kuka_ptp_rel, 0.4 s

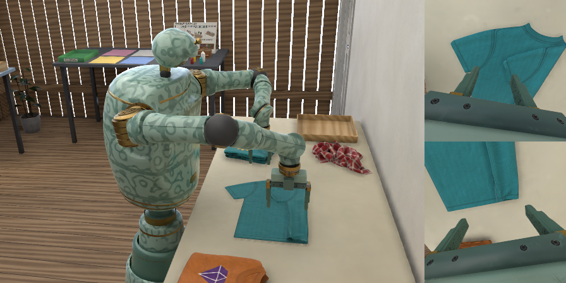R joints 108 14 -121 83 -95 76 -61, 516 -75 139, 0 0 -100, 98 20 -1, 110. L joints 90 56 -99 132 109 -99 29, 346 215 139, -1 1 -100, 98 19 -1, 60. Torso joints 342. Base. Camera 745 -1338 919, -33 86 -40, 94 35 -3

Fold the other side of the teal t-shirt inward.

R: PTP_REL {A1 0.90, A2 3.90, A3 -1.28, A4 13.21, A5 -4.92, A6 -3.97, A7 12.08}
R: GRIP(80.0)
L: PTP_REL {A1 -1.90, A2 1.11, A3 -1.80, A4 6.52, A5 -4.29, A6 0.21, A7 4.98}
L: GRIP(51.1)
